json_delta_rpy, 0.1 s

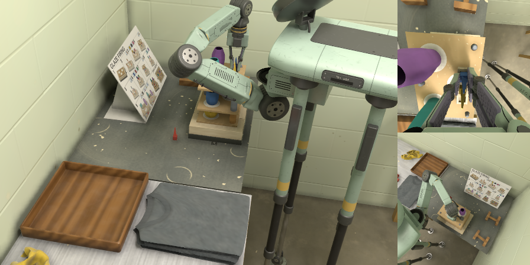R 442 -185 268, 0 1 -100, -95 -31 0, 15. Base. Camera -119 1433 1158, 33 -74 -59, -91 -42 3

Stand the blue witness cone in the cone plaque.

{"arm": {"position": {"x": -0.2, "y": 0.1, "z": -1.6}, "grip": 0.08}}
